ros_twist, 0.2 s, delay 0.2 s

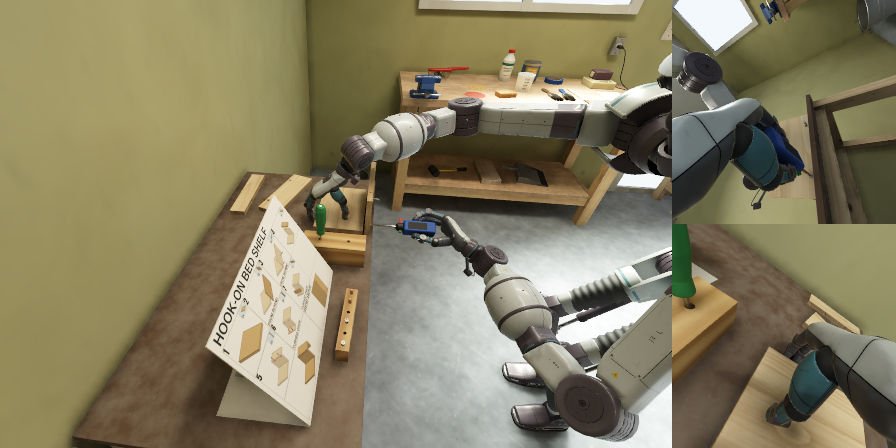R 951 -124 28, -13 0 -99, 99 0 -13, 91, tips 22 4 153, 30 115 154, 6 115 154. L 644 -125 6, 100 1 -1, -2 93 -37, 35, tips 22 -29 153, 29 -85 154, 5 -84 154. Base. Camera 812 788 727, 10 -78 -62, -99 -13 1

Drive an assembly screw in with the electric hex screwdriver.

right_twist: {linear: {x: 0.000, y: 0.000, z: 0.000}, angular: {x: 0.00, y: 0.00, z: 0.00}}
right_gripper: {position: 0.088}
right_thumb: {thumb_x: 0.000, thumb_y: 0.000, thumb_z: 0.000}
right_index: {index_x: 0.000, index_y: 0.000, index_z: 0.000}
right_middle: {middle_x: 0.000, middle_y: 0.000, middle_z: 0.000}
left_twist: {linear: {x: 0.003, y: 0.003, z: -0.002}, angular: {x: 0.00, y: 0.00, z: 0.00}}
left_gripper: {position: 0.020}
left_thumb: {thumb_x: 0.000, thumb_y: 0.000, thumb_z: 0.000}
left_index: {index_x: 0.000, index_y: 0.000, index_z: 0.000}
left_middle: {middle_x: 0.000, middle_y: 0.000, middle_z: 0.000}
cmd_vel: {linear: {x: 0.000, y: 0.000}, angular: {z: 0.00}}
